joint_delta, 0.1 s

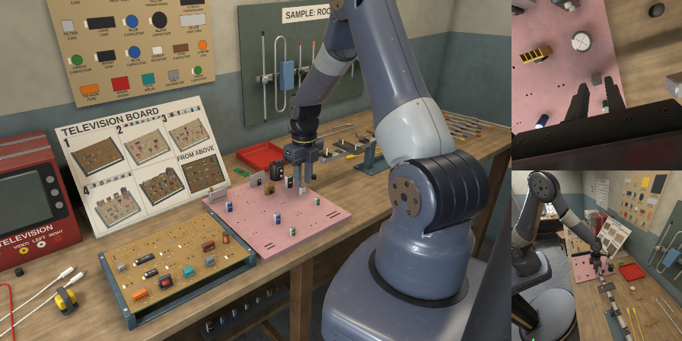R joints 31 46 92 0 42 -15, 442 -227 48, 0 0 -100, -28 -96 0, 26. Torso joints 525. Base. Camera -31 540 564, 57 -67 -47, -78 -63 -4

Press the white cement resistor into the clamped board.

R499500501500499501500 B500500500
